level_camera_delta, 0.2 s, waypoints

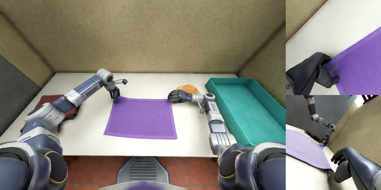R 209 589 411, -70 70 16, -68 -71 15, 31, tips 15 24 124, 21 70 125, 4 70 125, -13 70 122, -28 72 109. L -191 588 408, 0 88 -48, 0 -48 -88, 32, tips 15 -23 124, 21 -70 126, 4 -70 125, -12 -71 121, -28 -72 109. Base. Head 0 52. Camera 620, 0 79 62, 100 0 0

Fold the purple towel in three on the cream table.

R506499500500500500501t500500500i500500500m500500500r500500500l500500500 L499499505500500500501t500500500i500500500m500500500r500500500l500500500 B500500500
